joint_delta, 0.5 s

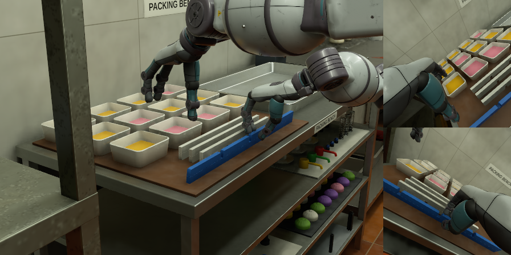R joints 50 -1 -76 103 -11 -100 74, 541 273 54, 26 0 -96, 96 0 26, 17, tips 22 40 153, 30 77 155, 6 77 154. L joints 31 87 -30 107 75 -39 12, 622 535 179, 13 -1 -99, -97 19 -13, 111, tips 21 8 153, 30 -123 155, 5 -124 154. Torso joints 559. Base. Camera -26 1367 479, 55 -77 -32, -81 -58 0

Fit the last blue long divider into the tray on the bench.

R495501497495498505502499t499500500i500498500m500499500 L500501500501500500500500 B500500500
